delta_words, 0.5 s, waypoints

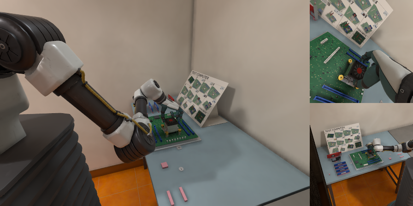R 67 403 681, 0 100 0, 96 0 26, 67, tips 15 6 124, 23 87 125, 7 87 125, -10 40 65, -21 39 59. Base. Camera 510, -2 41 91, 100 6 0

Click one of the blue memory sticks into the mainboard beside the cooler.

R up 32 near 1 close 43t500522500i500477500m500477500r500500500l500500500 B500500500
